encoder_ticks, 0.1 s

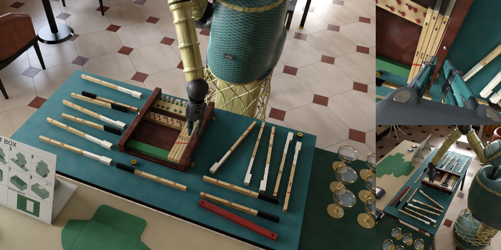R joints 142 -1 28 112 -32 -34 40, 654 13 928, 5 0 -100, -17 99 -1, 19. Torso joints 588. Base. Camera 1603 393 2050, -63 -27 -73, -42 91 2
3666,2041,2365,3326,1682,1656,2503,19,588,0,0,2048

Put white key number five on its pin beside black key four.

3666,2039,2366,3326,1683,1656,2504,19,588,0,0,2106
